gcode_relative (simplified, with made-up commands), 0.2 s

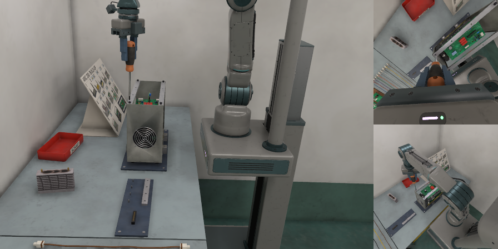R 454 107 413, 0 0 -100, -60 -80 0, 31. Base. Camera 320 1250 639, -6 -92 -38, -100 4 6

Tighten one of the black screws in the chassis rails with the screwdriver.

G91 G1 X0.2 Y-0.1 Z0.4 A0.0 B-0.1 C19.8 S22.0
